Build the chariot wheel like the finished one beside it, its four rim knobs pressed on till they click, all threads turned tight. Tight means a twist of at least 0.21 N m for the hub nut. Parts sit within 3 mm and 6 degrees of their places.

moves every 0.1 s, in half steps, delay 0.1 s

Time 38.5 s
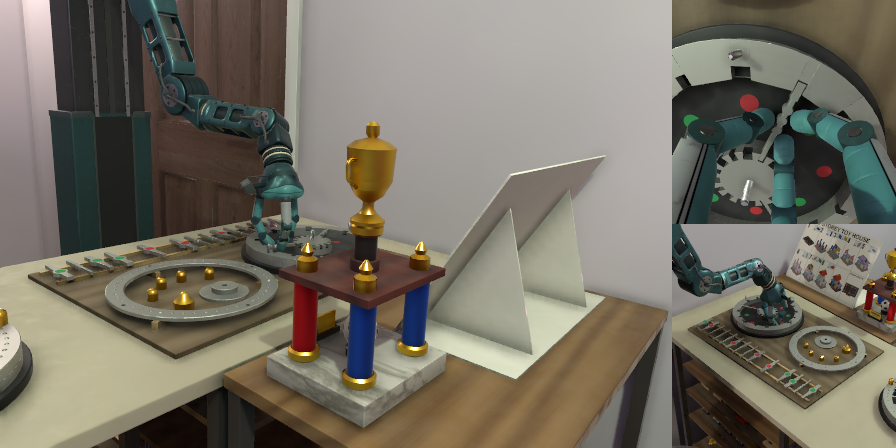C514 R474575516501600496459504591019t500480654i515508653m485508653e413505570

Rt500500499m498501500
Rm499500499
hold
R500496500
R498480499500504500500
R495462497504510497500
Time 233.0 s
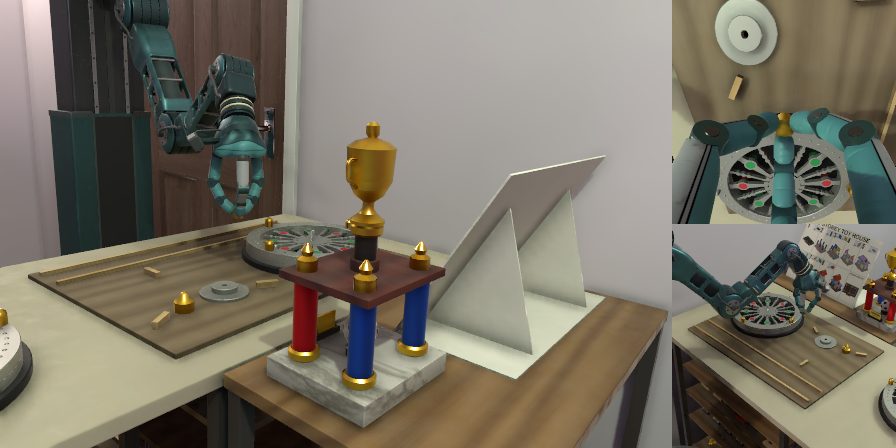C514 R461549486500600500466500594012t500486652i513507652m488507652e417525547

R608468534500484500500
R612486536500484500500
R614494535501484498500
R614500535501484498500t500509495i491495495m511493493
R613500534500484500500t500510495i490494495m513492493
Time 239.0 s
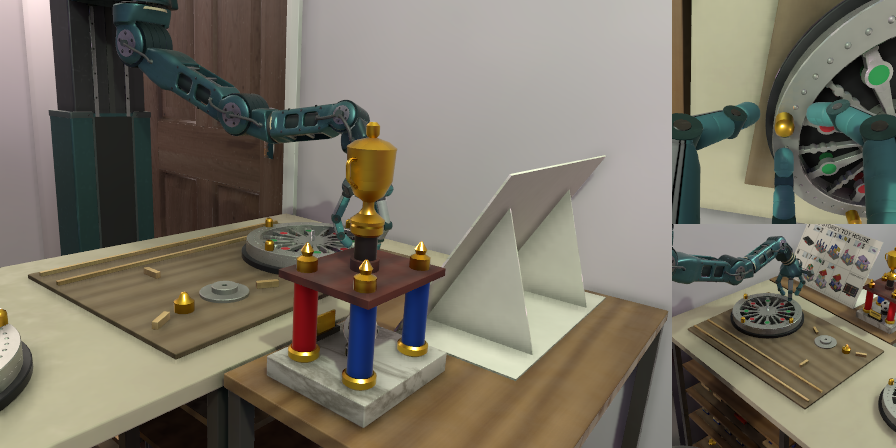C514 R518570504500600500442500581050t500466652i529517652m472516652e451513551

hold
R498490499
R496470498
R479464487500504500500
R454470468500512500500
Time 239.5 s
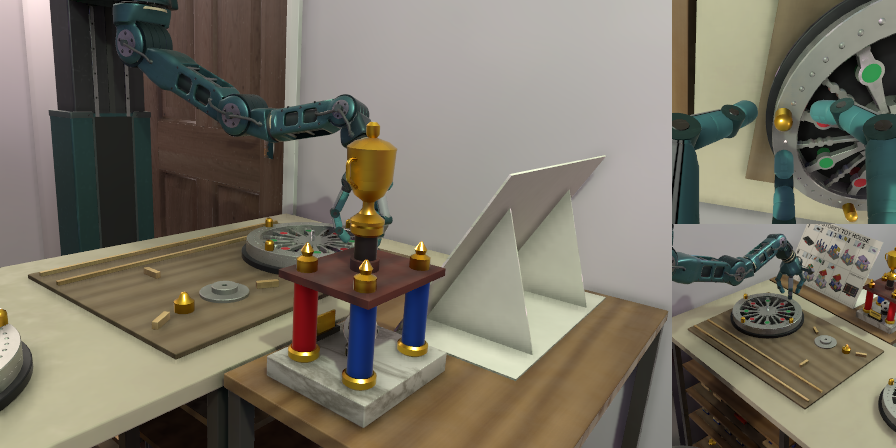C514 R518566503500600500442500581052t500466652i530517652m470517653e450514551

R426486452500518500500
R409494441500522500500
R401500434502524501500
R399500434502524501500
R399500434499526502500
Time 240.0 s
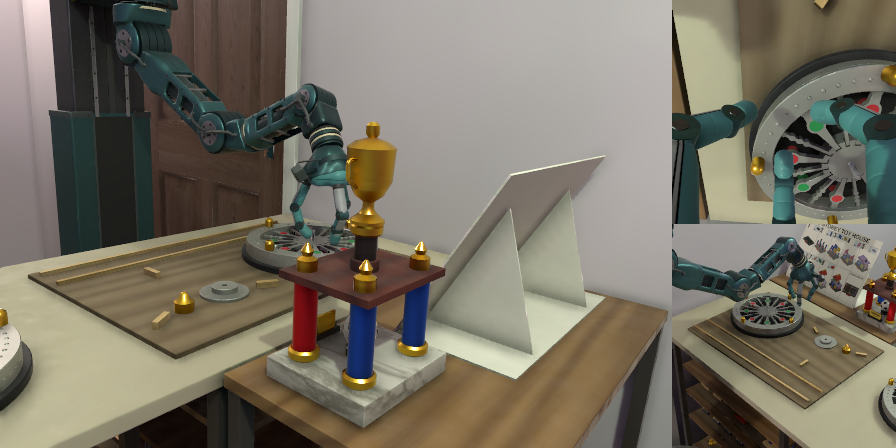C514 R496563489500600500458500591052t500466652i530517652m470517653e441523546

R401500434499526502500
R403500435500524500500
R401502434500524500500
R406508437499522502500
R414520443499522502500
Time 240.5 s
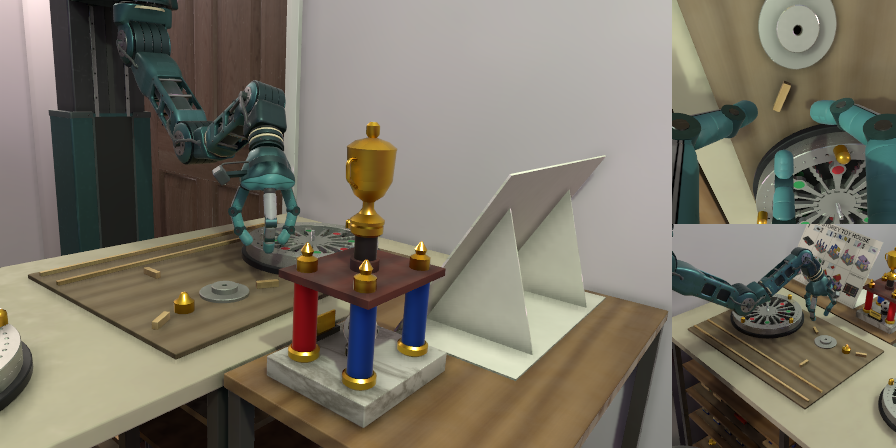C514 R471563472500600500479500598052t500466652i530517652m470517653e428528538

R434534458500516500500
R453546469500512500500
R473546482
R490540493499502502500
R498528499
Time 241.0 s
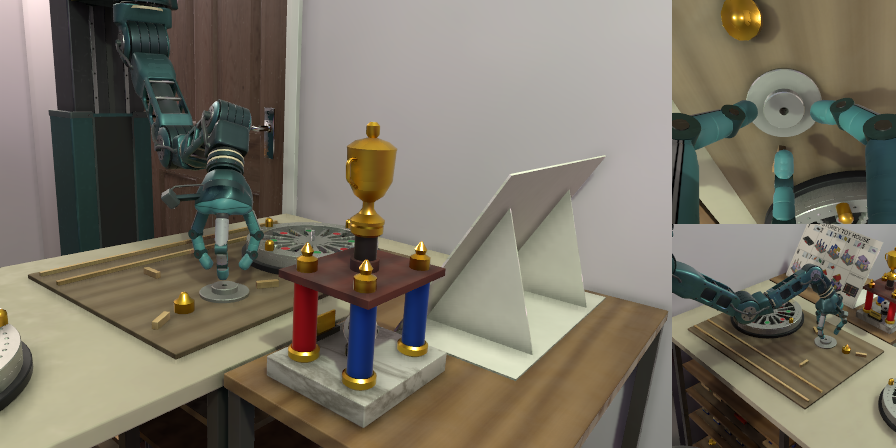C514 R457572463500600500490500599052t500466652i530517652m470517653e420531534

R502514501
hold
hold
hold
R500504500
R500510500500502500500
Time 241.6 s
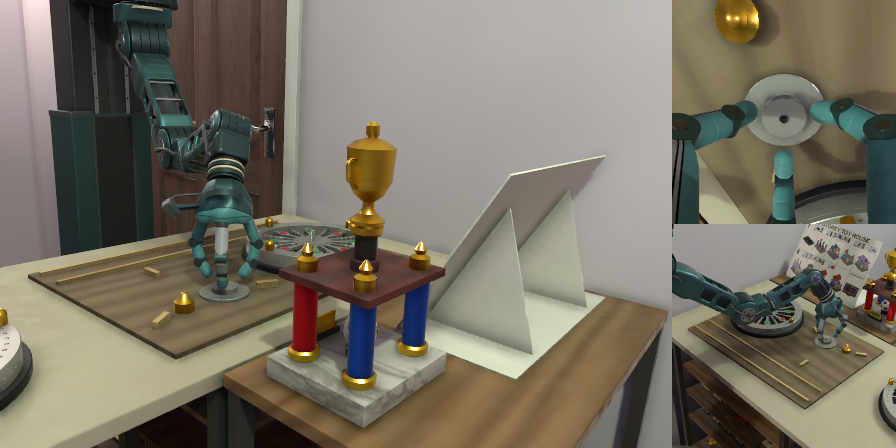C514 R457575463500600500490500599052t500466652i530517652m470517653e420532535

R499518502
R500518500
R500516500
R500510500
R500506500
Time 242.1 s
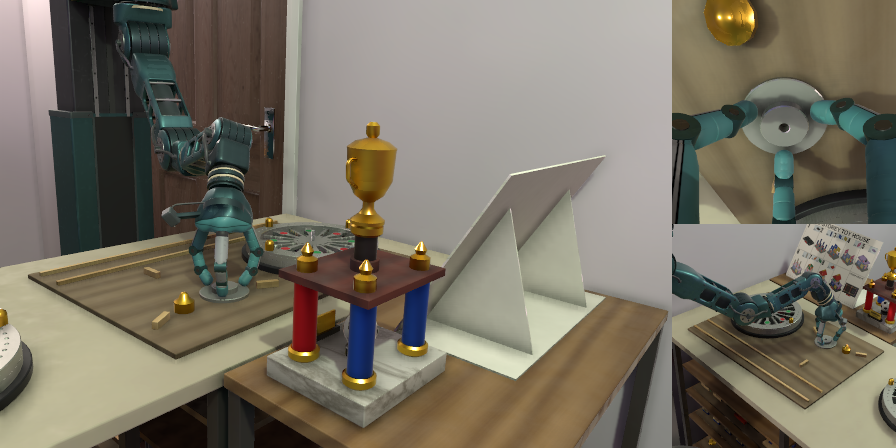C514 R457579463500600500491500600052t500466652i530517652m470517653e420532535

R500502500
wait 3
Rt500503500i498499500m503498500
Rt500505500i496498500m505497500
Rt500505500i496498500
Rt500505500i496498500m505497500
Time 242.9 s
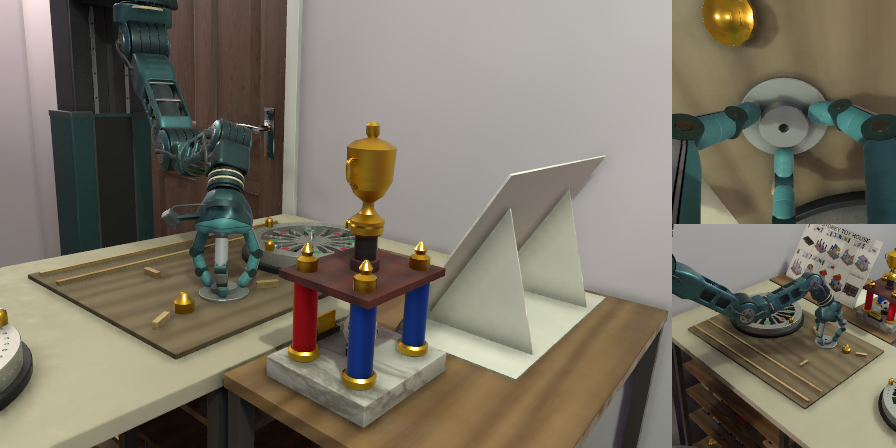C514 R457579464500600500491500600046t500469652i527516652m473515653e419533535

Rt500505500i496498500m505497500
Rt500500499i499499500m505497500
Rt500501500m501499500
Rt500506498i494496497m505497497
Rt500511497i488493495m510494495
Rt500513496i485491494m514492494
R500498500t500512496
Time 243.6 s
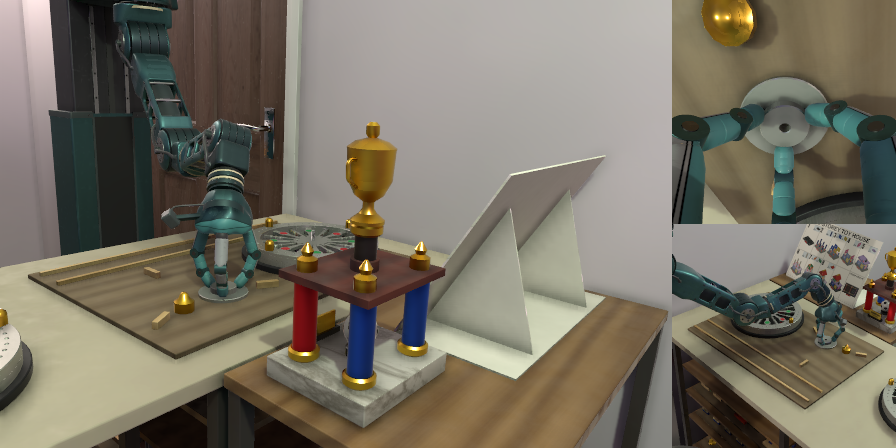C514 R457580463500600500491500600038t500473652i525514652m478513652e419533535

R501482503
R504462506
R514442521
R523432539
R536436563
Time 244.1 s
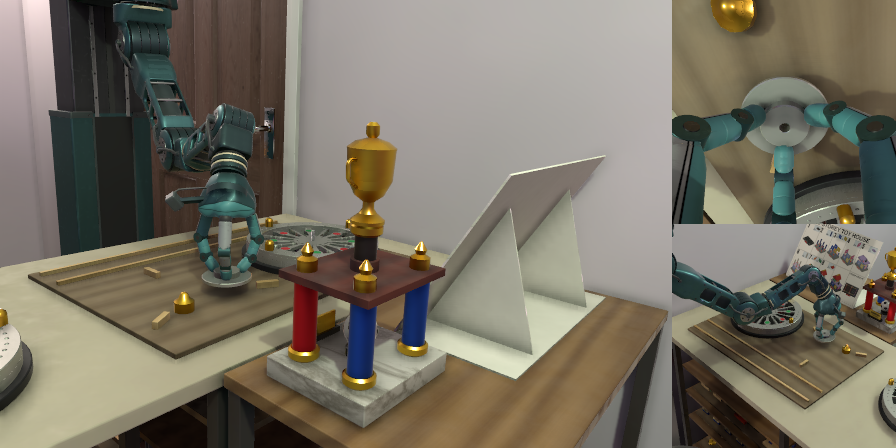C514 R459571466500600500491500600037t500473652i525514652m478513652e420532536

R547446580
R554464592
R556476598
R557488600
R557496600
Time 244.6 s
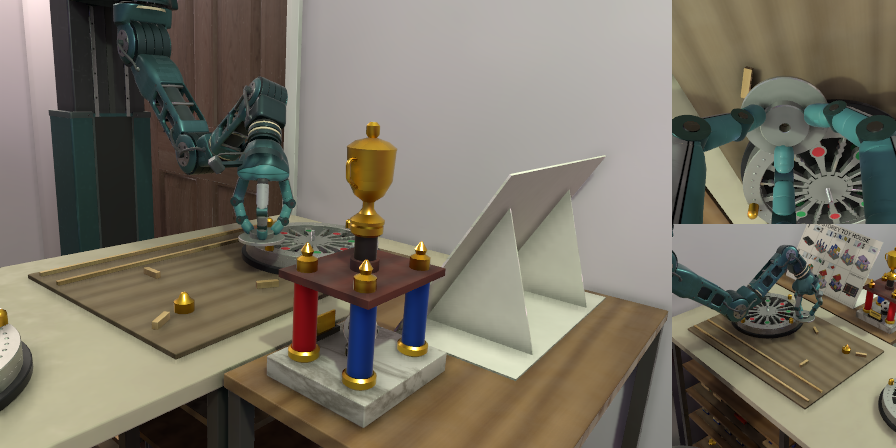C514 R472560488500600499491501600037t500473652i525514652m478513652e428535545

R557500600
R556500598
R553500591
R546500582
R538502566
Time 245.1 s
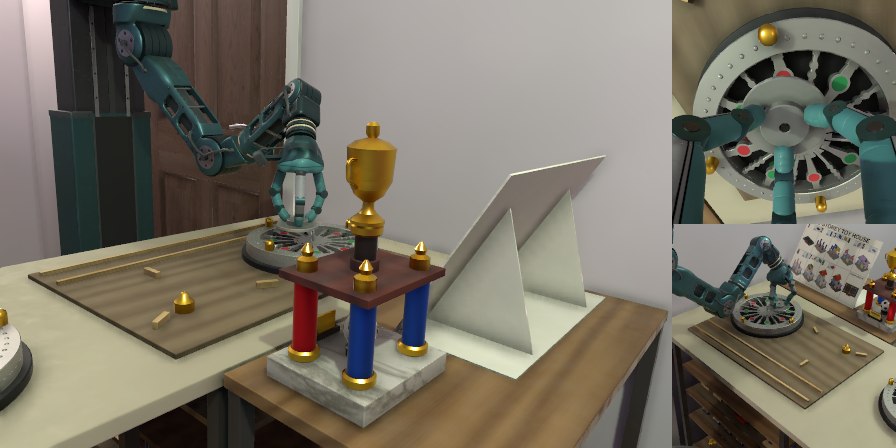C514 R486560514500600499491501600037t500473652i525514652m478513652e435538558

R531508554
R520516535
R511522519
R504516506
hold
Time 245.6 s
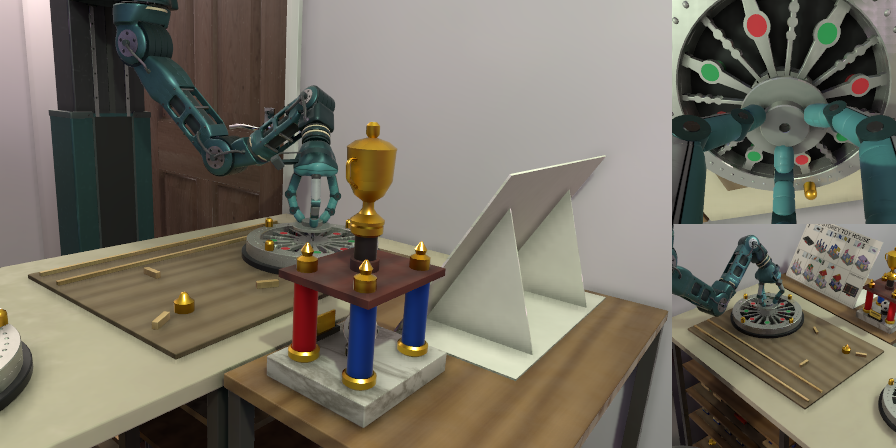C514 R492564524500600500491500600037t500473652i525514652m478513652e438538565

hold
hold
R501498498
R504498497
R503502499
R500508500
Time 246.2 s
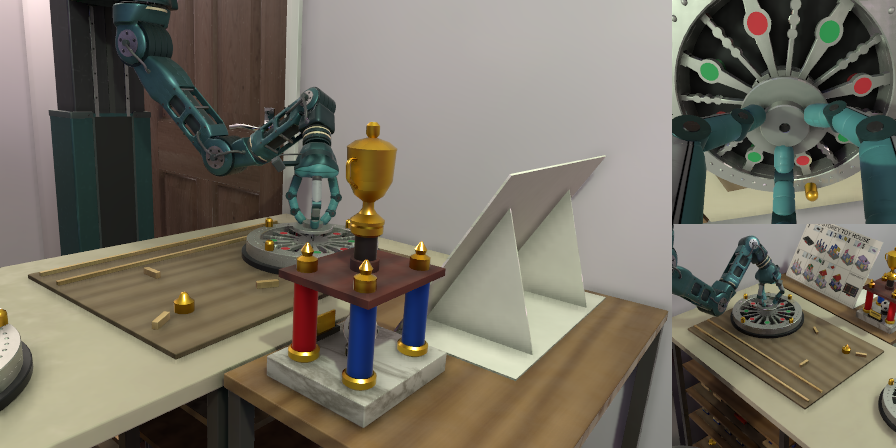C514 R492564524500600500491500600037t500473652i525514652m478513652e438538565

R500514500
R500516500
R500518500
R500518500
R500516500i487491494m513493494
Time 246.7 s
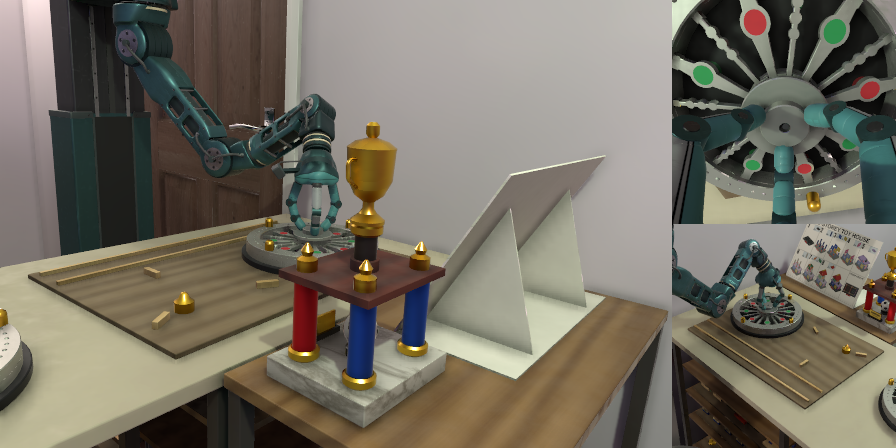C514 R492568524500600500491500600037t500473652i525514652m478513652e437539565

R500512500i487491494
Ri487491494
Ri487491494
Ri487491494
Ri487491494
R500500500t500509497i490493496m510495496
Rt500503499i496498499m503498499
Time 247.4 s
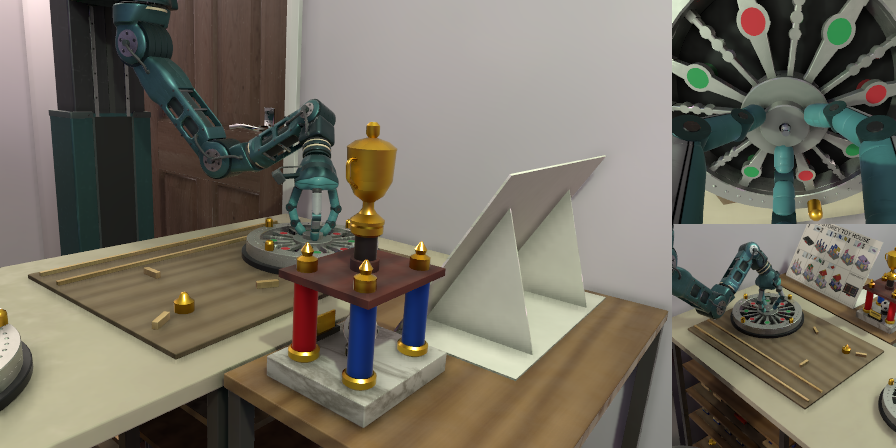C514 R492571524500600500491500600037t500473652i525514652m478513652e436540566

Rt500499500i501500500m499500500
Rt500499500i501501500m499501500
Rt500498500i501501500m499501500
Rt500498500i502501500m498501500
Rt500496500i503502500m495503500
hold
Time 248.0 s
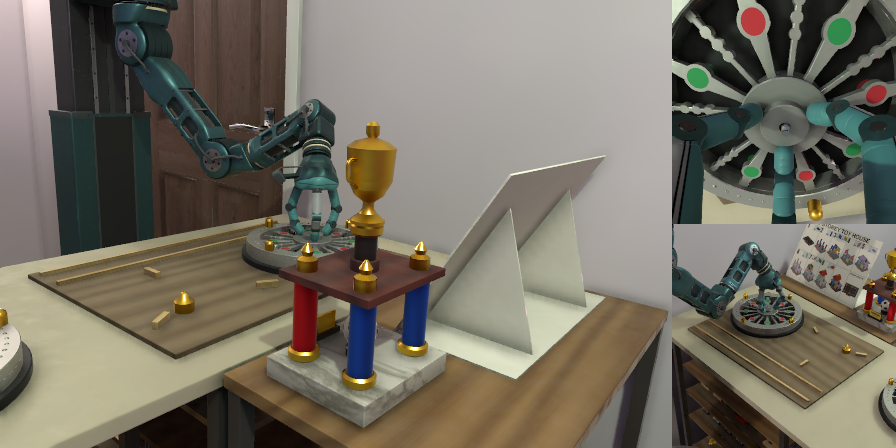C514 R492571524500600500491500600044t500470653i527516653m475514653e436540566

Ri501501500
hold
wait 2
R500496500
R500478500
R496458494
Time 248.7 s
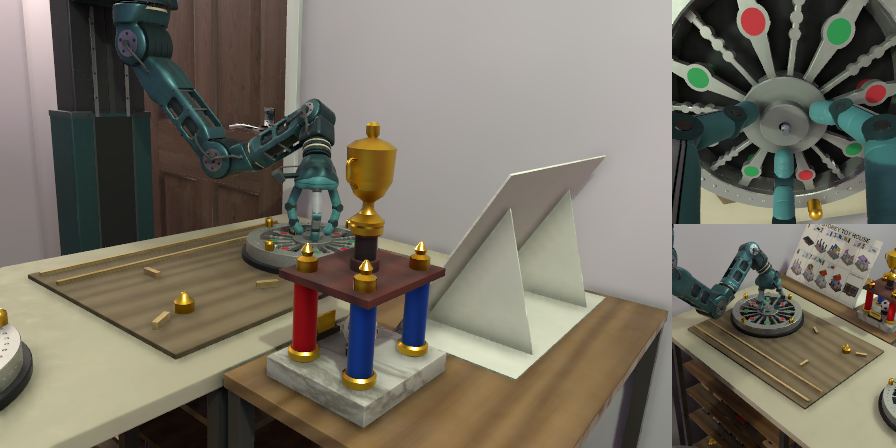C514 R492570524500600500491500600050t500467653i529517653m471517653e436540566

R480460465
R458472432
R444486407
R439494395
R434500391
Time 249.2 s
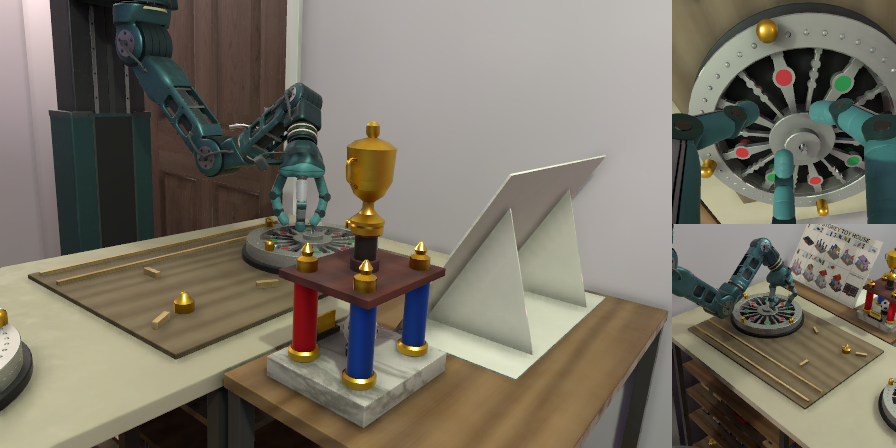C514 R484563509500600500491500600050t500467653i529517653m471517653e435538559

R436500392
R436500392
R436500392
R434500391
R436500392
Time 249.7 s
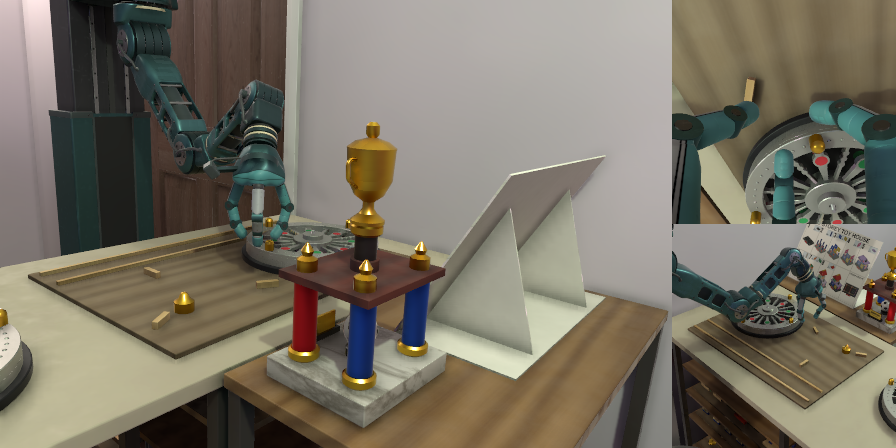C514 R467563480500600500491500600050t500467653i529517653m471517653e427535543

R436500392
R437500394
R439506400
R445516410
R459532430
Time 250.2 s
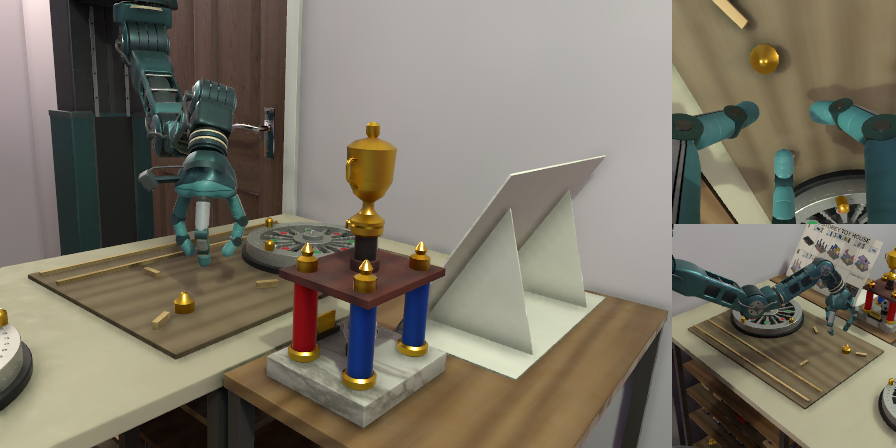C514 R450564453500600501491499600050t500467653i529517653m471517653e419524528

R472542453
R488544476
R497538492
R502522501
hold
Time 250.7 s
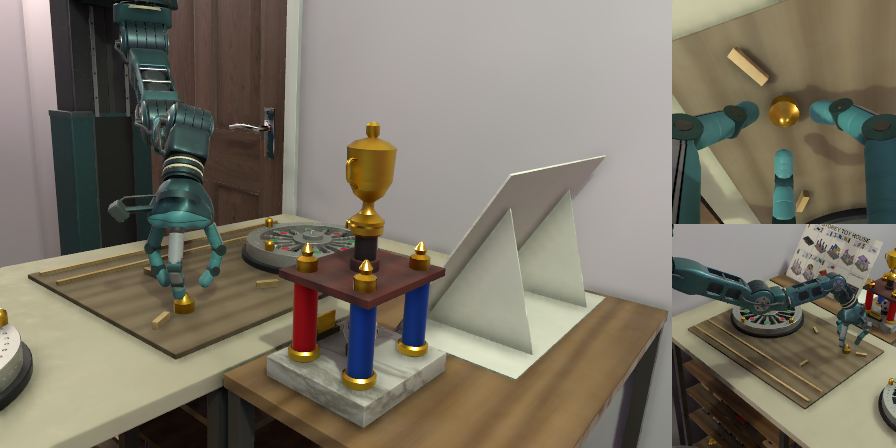C514 R445573444500600500491500600050t500467653i529517653m471517653e415518521

R502500501
hold
R500502500t500504500i497498500m503498500
R500508500t500506498i493496498m507496498
R500516500501498498500t500520492i476486489m524486489
R500524500t500505498i495497498m505497498
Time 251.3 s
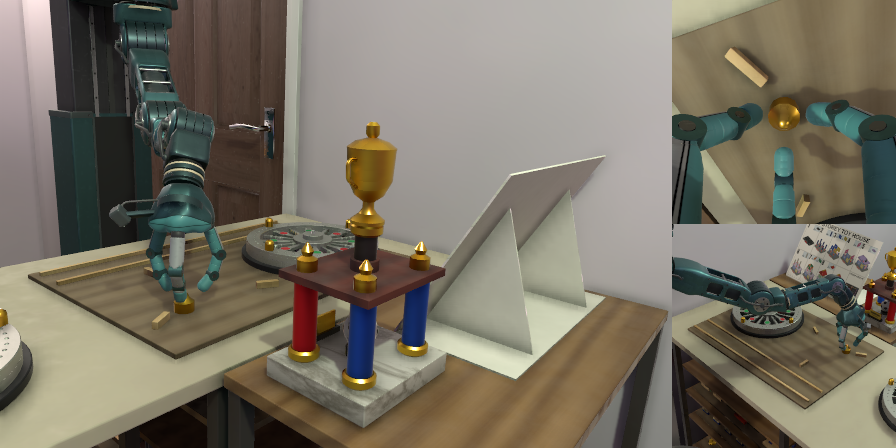C514 R445575444500600500491500600039t500472652i524514652m476514652e415518522

R500526500500500500500t500495503i505503503m494503503
R500522500
R500514500t500494502i507504503m493504503
R500508500
hold
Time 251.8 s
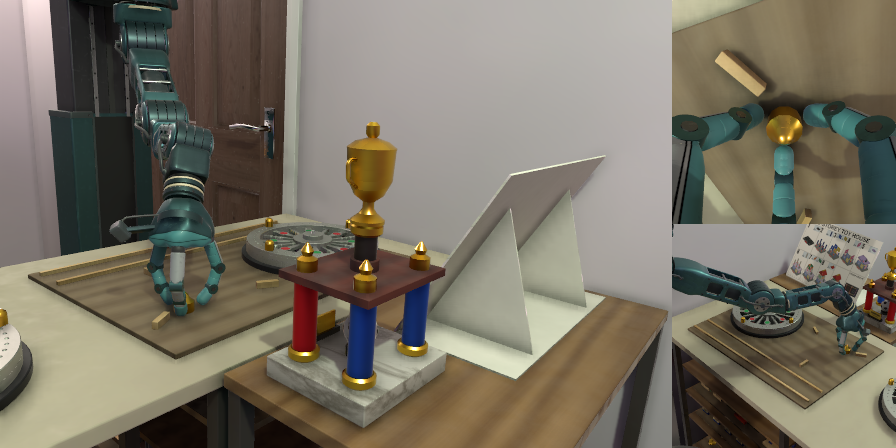C514 R445580444500600500490500600041t500471653i525514653m475514653e415518521

R500500500
hold
Rt500503500i497498500m503498500
Rt500505500i495497500m505497500
hold
Rt500505500i495497500m505497500
Rt500505500i495497500m505497500
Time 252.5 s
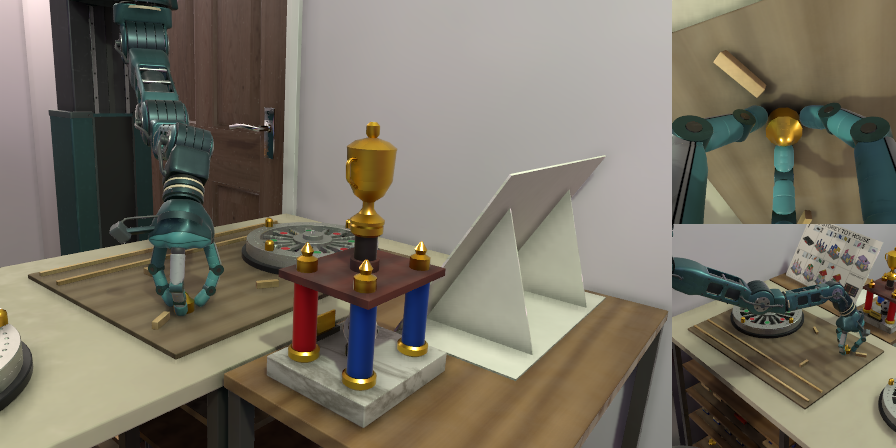C514 R445580444500600500490500600033t500475652i521512653m479512653e415518521

Rt500505500i495497500m505497500
Rt500502499i496498498m504498498
Rt500506497i491495495m509495495
Rt500510495i486492492m514492492
hold
hold
Rt500510496
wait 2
R500496500
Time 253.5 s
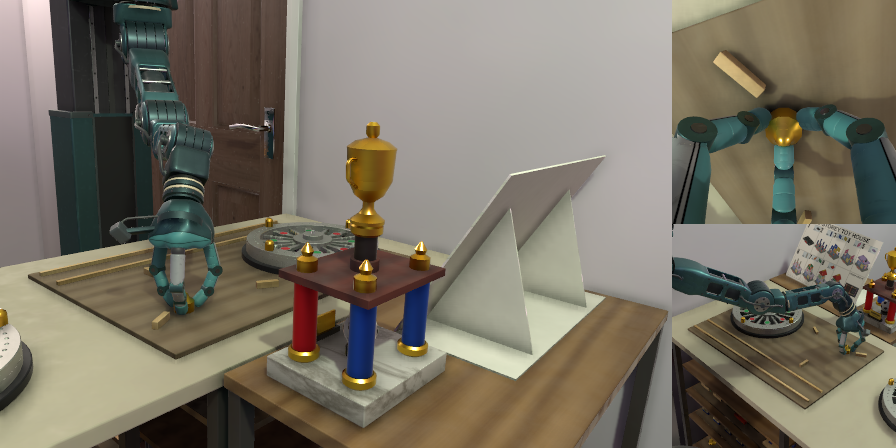C514 R445580444500600500490500600026t500479652i518511652m482510652e415518521

R500488500e500490500
R500474500e500476500
R500460500e500464500
R499450502e499462502
R499450502e499460502
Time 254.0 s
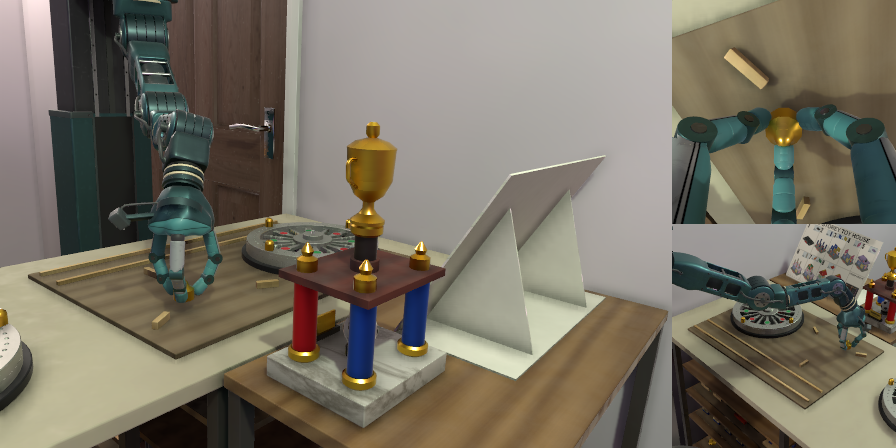C514 R445574444500600500490500600026t500479652i518511652m482510652e415514521

R500456500e500458500
R500458500e500458500
R500458500e500458500
R500458500e500458500
R500458500e500458500
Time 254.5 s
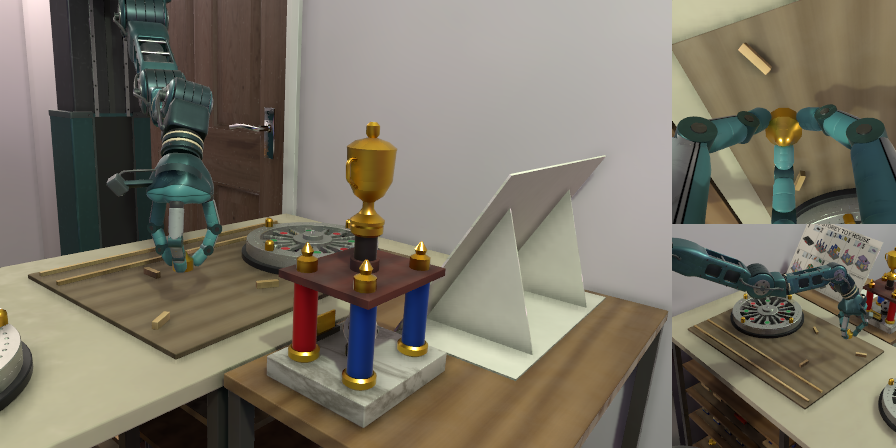C514 R445562444500600500490500600026t500479652i518511652m482510652e415503522

R500460500e500458500
R502458501e500458500
R502458501e500458500
R500458500e500460500
R500460500e500460500
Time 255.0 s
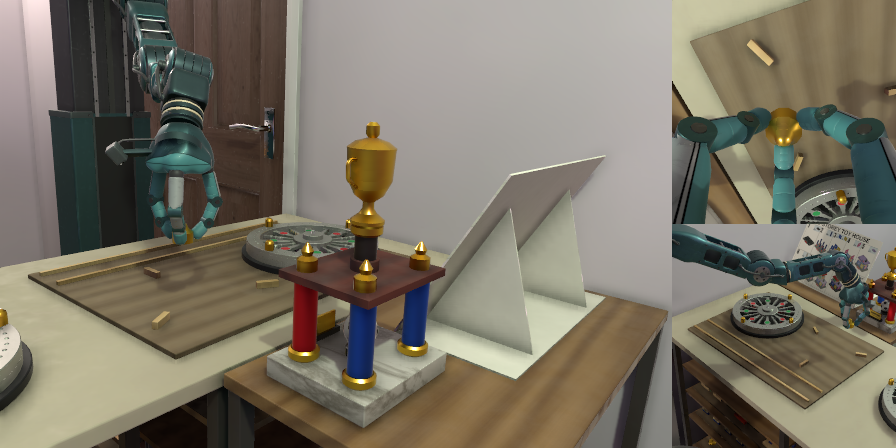C514 R445552444500600500490500600026t500479652i518511652m482510652e415492522

R500462500e500460500
R500466500e500460500
R500476500e500462500
R500488500e500478500
Re499494502
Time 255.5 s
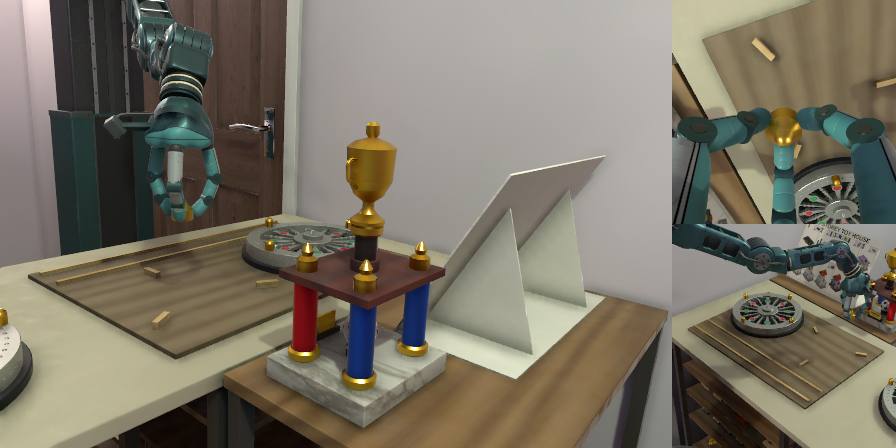C514 R445543444500600500490500600026t500479652i518511652m482510652e415482521

hold
hold
hold
R506482510500498500500
R514470525500494500500
R531474554500486500500
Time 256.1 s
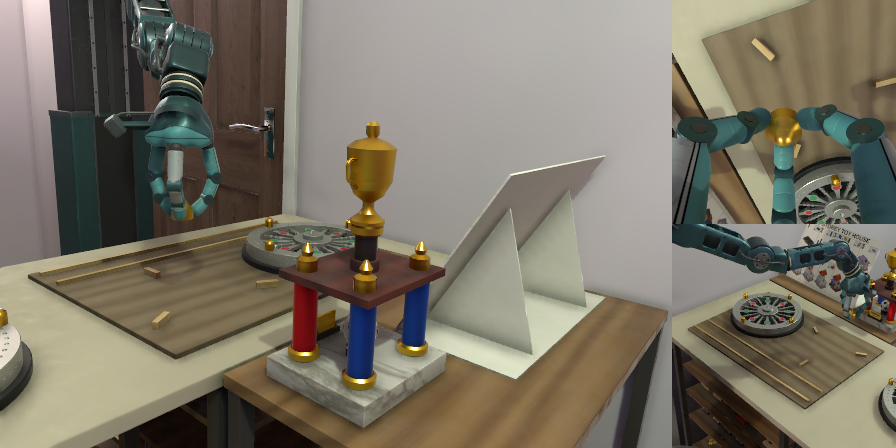C514 R445543444500600500490500600026t500478652i518511652m482510652e415482522

R545488581500480500500
R557496600500476500500
R564498608500474500500
R567500612502472501500
R567500612502472501500
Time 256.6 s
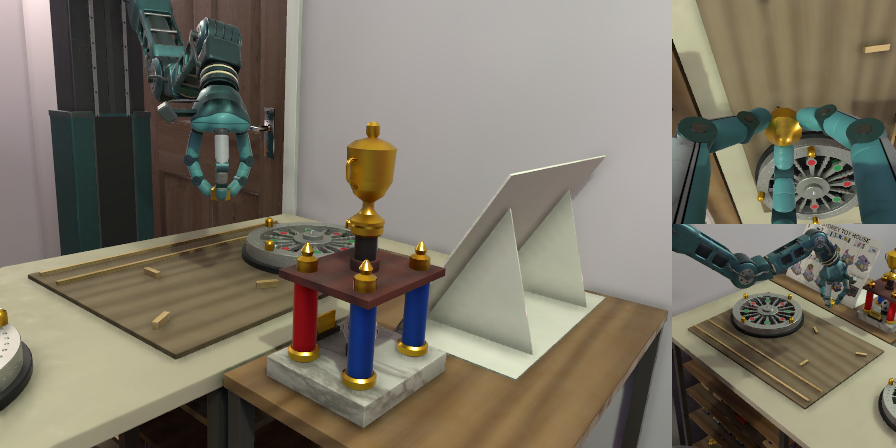C514 R457539465500600499472501596026t500479652i518511652m482510652e418498536

R565500611502472501500
R564502608502472501500
R566508609503474499500
R566516609501474498500
R562530607500474500500
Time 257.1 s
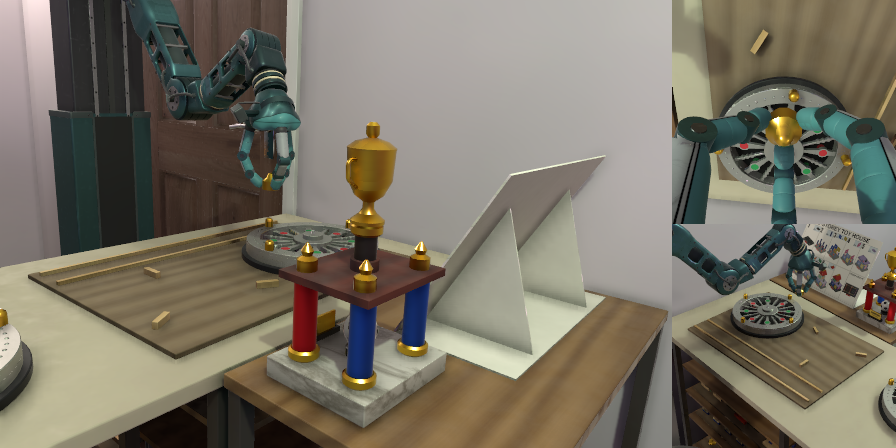C514 R475540494500600500449500586026t500479652i518511652m482510652e422507552

R559544601500474500500
R552558589502478501500
R544568573503482499500
R531570554501486498500
R519566534501492498500
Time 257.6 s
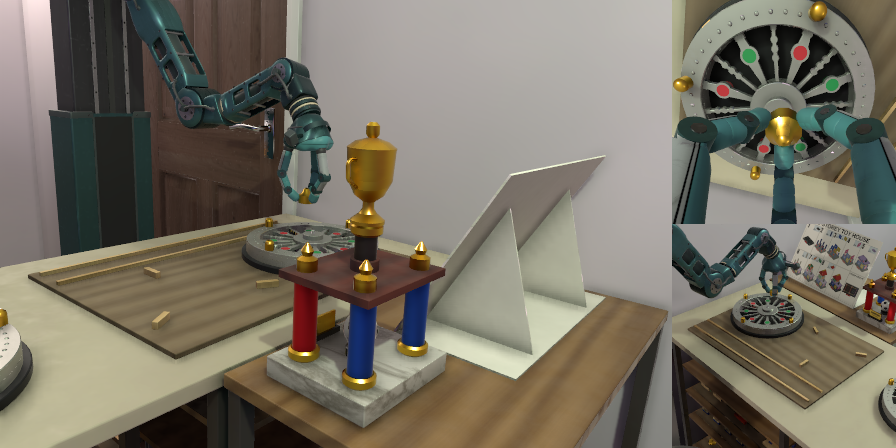C514 R489552519499600500432500574026t500479652i518511652m482510652e423512565

R510554516501496498500
R504538506
R501522503
hold
hold
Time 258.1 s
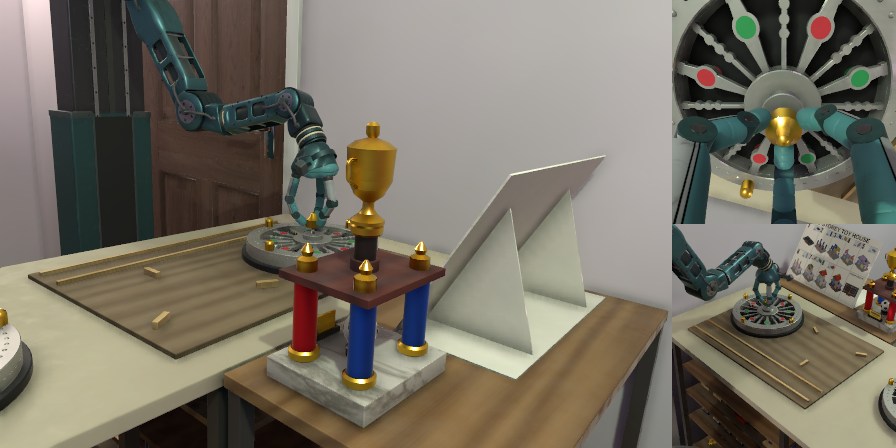C514 R492565524500600500429500571026t500479652i518511652m482510652e422514568

hold
R499500497
R499504497
R499506497
R500506500
R500504500500504500500
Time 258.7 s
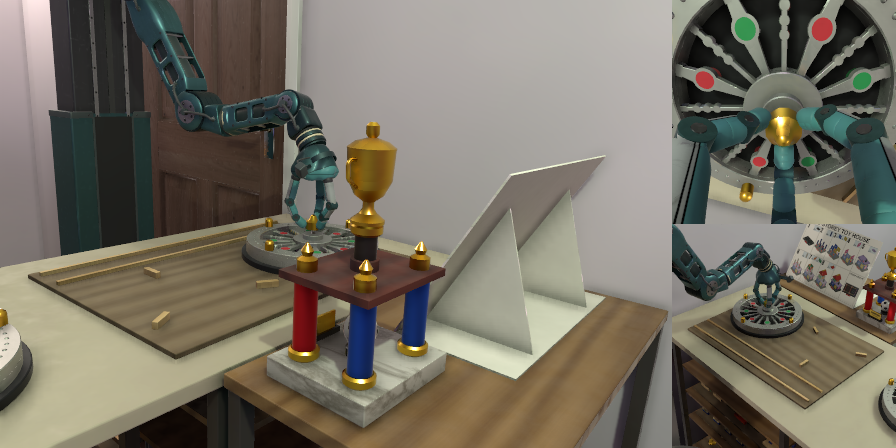C514 R492566524500600500429500571026t500479652i518511652m482510652e422514568

R500502500500512500500
R500502500499534502500
R499502502499562502500
R500500500500590500500
R500500500500608500500
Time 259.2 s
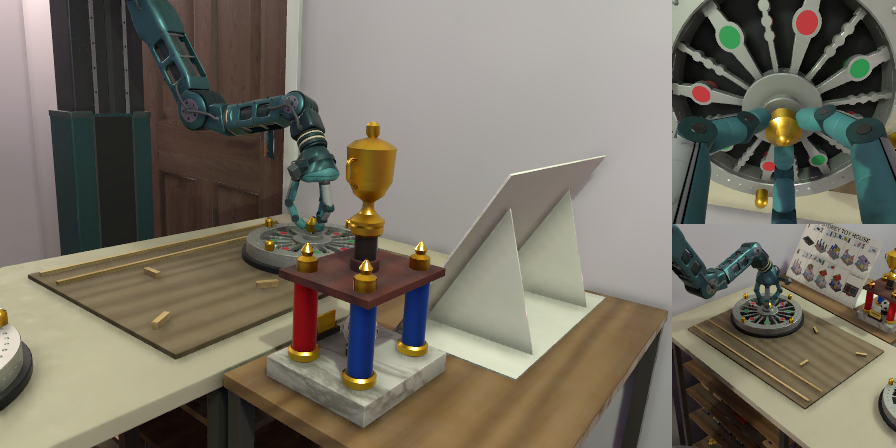C514 R492566524500600500448500586026t500478652i518510652m482511652e424512569

R500498500500616500500
R500498500499618502500
R498498499498618499500
R498496499496618494500
R497496501496618487500
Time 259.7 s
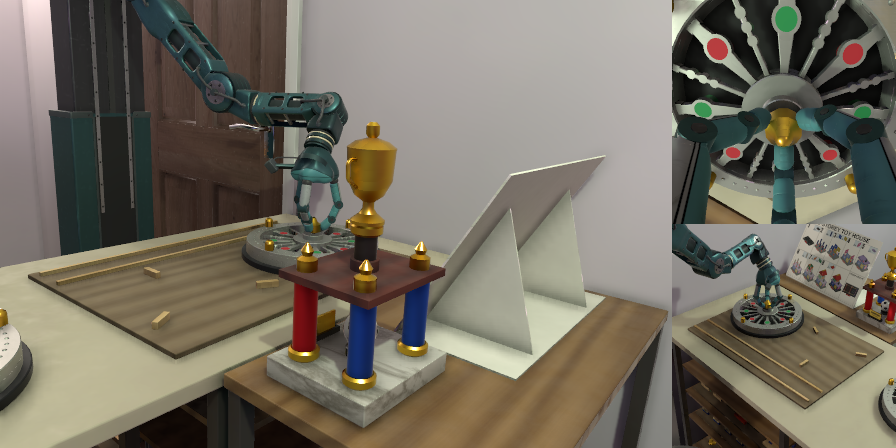C514 R492567524500600500545500589026t500479652i518510652m481511652e439500565

R497496501496616480500
R496496500500616478500
R496498500504616479500
R498498499508618484500i488493494m514491492
R498498499513618487500
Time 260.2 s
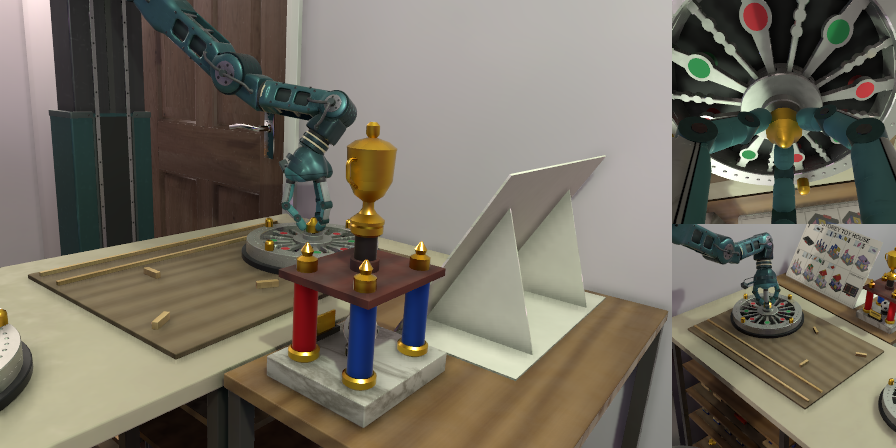C514 R492567524512599492599488506026t500479652i518510652m481511653e445491558

R499498497515618488500
R499498497517618488500
R501496498518616491500
R501496498518616496500
R502498496517616502500i485492492m513492493
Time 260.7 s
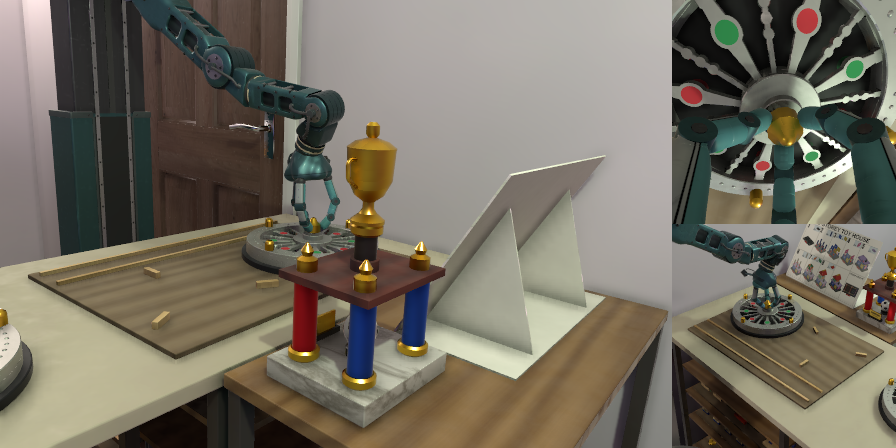C514 R492567524512599492552487416026t500480651i519511653m482510652e441489550

R502498496519618507500
R502498496514618507500
R502498496510618507500
R499498497505620503500
R498498499501620498500
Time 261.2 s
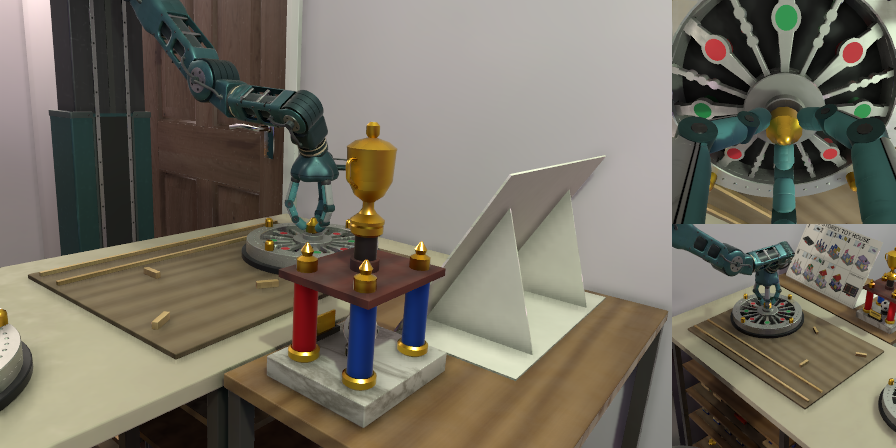C514 R492567524501600498463499407026t500479652i519511652m482510652e433497550

R498498499499620497500t500510495i487493494m513493494
R498498499498620499500
R498498499496620498500
R498496499496612498500
R498496499497572496500
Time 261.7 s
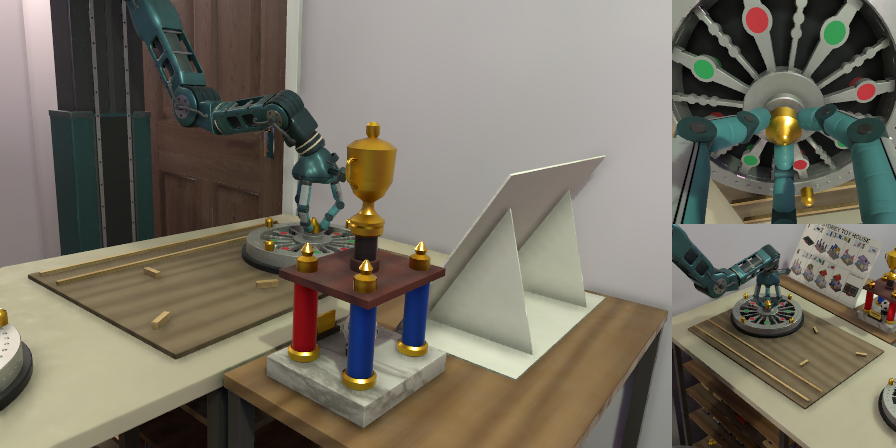C514 R492567524498600501400498498026t500478652i518511652m482510652e422512562

R498496499496530498500
hold
R499496497
hold
hold
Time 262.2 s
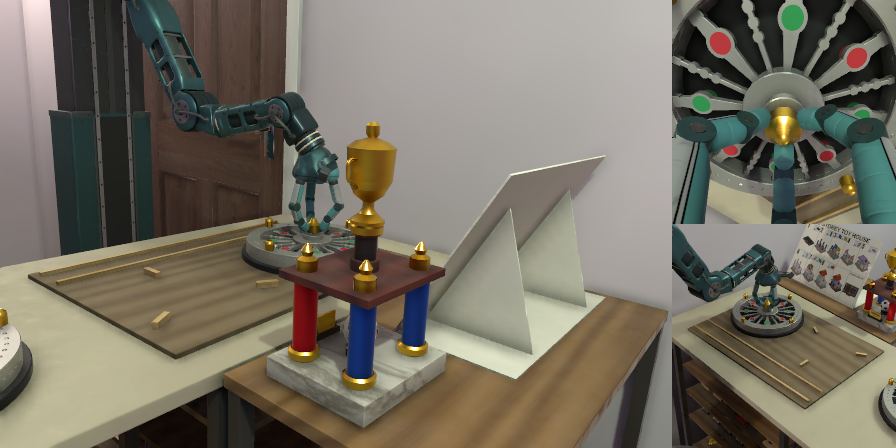C514 R492567524499600501405499530026t500478652i518511652m482510652e420513565

R498496499499498497500t500508497i490494496m510494496
R498496499499496497500t500503499i497498499m503498499
R498496499498492499500t500499500i501500500m499500500
R498498499500482500500t500499500
R498498499500446500500t500498499i502501499m499501499
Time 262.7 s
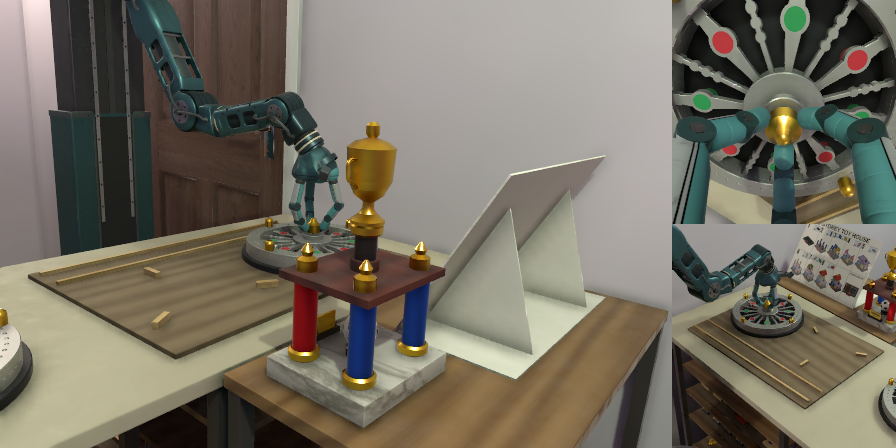C514 R492567524500600500404500527028t500477652i519511652m481511653e420514565

R498500499500410500500t500498499m498501499
R501500498500390500500i502501500
R501500498500386500500
R501498498500386500500
R502500501500384500500i501501500m499501500
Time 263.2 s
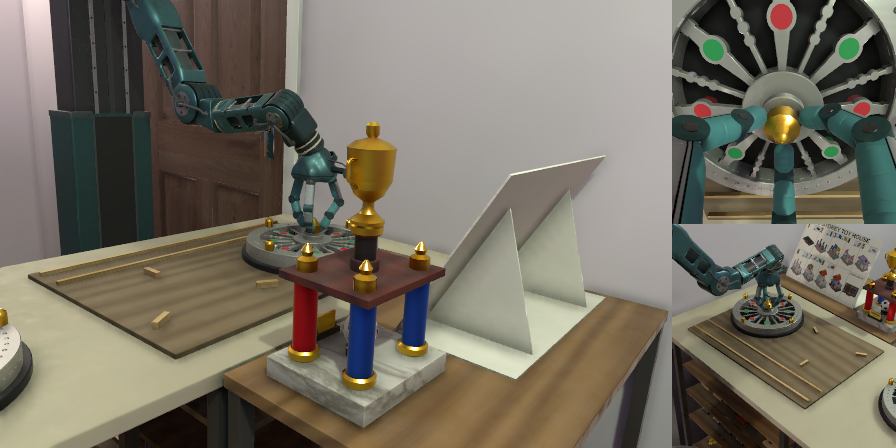C514 R492567524499600499411499454034t500474652i521512652m479512652e424508557

R500498500497386496500
R500498500493386492500t500500501
R499500502488386489500m499501501
R499500502483388489500t500499501i501501501
R498500504481388493500
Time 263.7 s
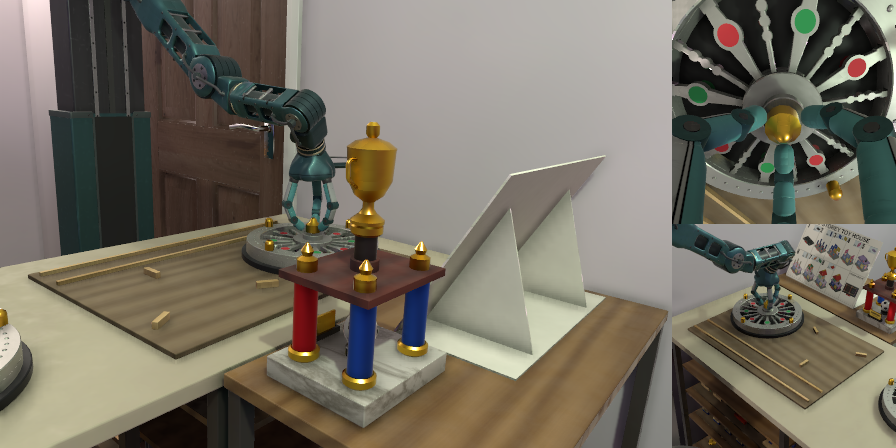C514 R492566523506600496494496400035t500474652i522513652m478513652e436493548

R499498502481388497500
R501500503483388503500
R502500501485388508500
R502500501483388512500
R502498501483386512500
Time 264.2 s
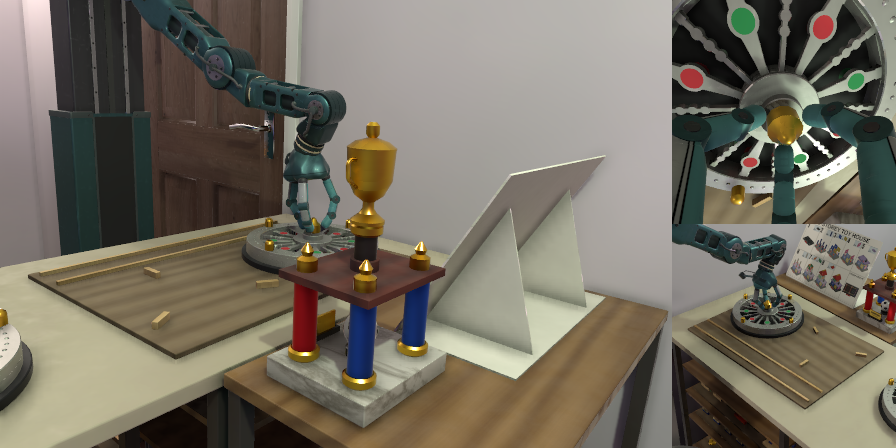C514 R492567524515599491574483435037t500473653i523513653m477513653e443488552

R500500500488388514500
R500498500491388518500
R503498499496388521500
R503500499501388521500
R503502499503386517500
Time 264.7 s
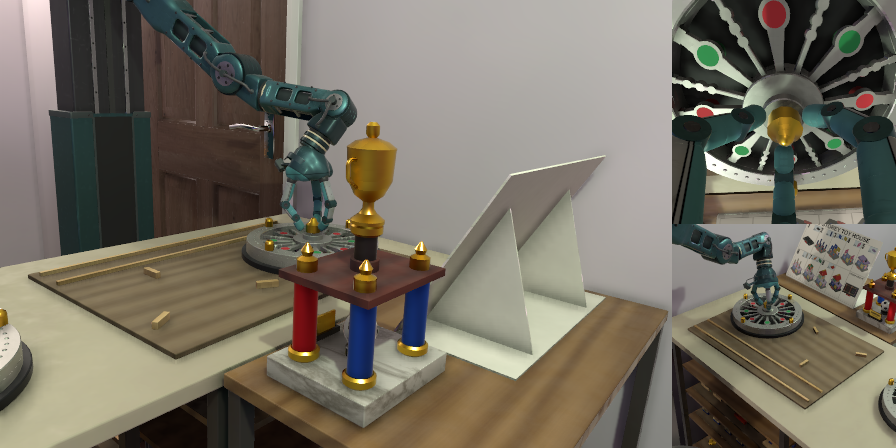C514 R492566524509600495592494540037t500473653i523513653m477513653e445492561

R500502500503386513500
R497500501501386507500
R497500501499386502500
R497500501500386500500
R498500499500386500500
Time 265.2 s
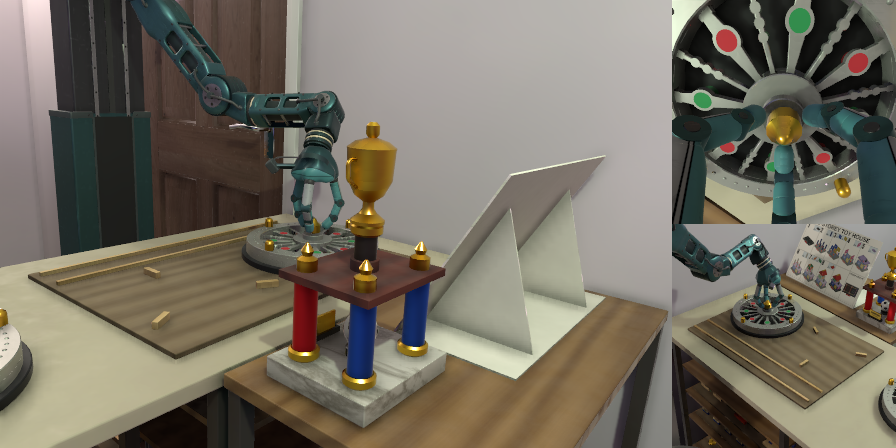C514 R492566524500600501524499597037t500473653i523513653m477513653e434505567

R498500499500386500500
R498500499499394497500
R499500497499432497500
R499500497498472499500
hold
